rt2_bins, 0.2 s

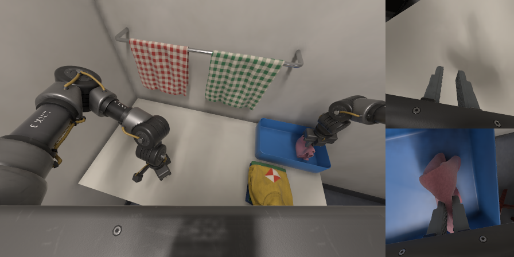R 464 -608 97, 1 -21 -98, -26 -94 20, 10. L 314 132 132, -1 0 -100, 83 56 0, 22. Base. Head 0 56. Camera 122 0 758, 56 0 -83, 0 -100 0

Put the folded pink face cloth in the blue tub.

0 132 140 116 122 129 128 242 128 128 128 128 128 128 203 128 128 128 128 128
